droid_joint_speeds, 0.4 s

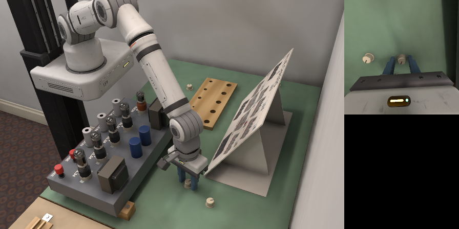R joints 28 59 75 0 45 79, 634 -311 18, 0 0 -100, -95 30 0, 36. Torso joints 534. Base. Camera 902 -896 795, -36 69 -62, 90 42 -6

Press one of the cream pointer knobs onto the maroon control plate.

[0.00, 0.00, 0.00, 0.00, 0.00, 0.00, 1.00, 0.000, 0.000, 0.000, 0.000]
